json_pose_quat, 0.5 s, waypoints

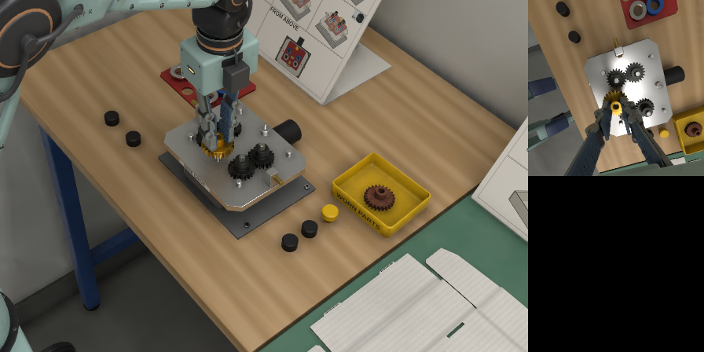R 479 88 127, 1 1 -100, 100 6 1, 19. Base. Camera 56 -583 939, 40 52 -75, 83 -56 6
{"arm": {"position": [0.479, 0.088, 0.127], "rotation": [0.000, -0.685, -0.729, -0.005], "gripper": 0.019}, "base": [0.000, 0.000, 0.000]}

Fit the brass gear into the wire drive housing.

{"arm": {"position": [0.479, 0.087, 0.122], "gripper": 0.009}}
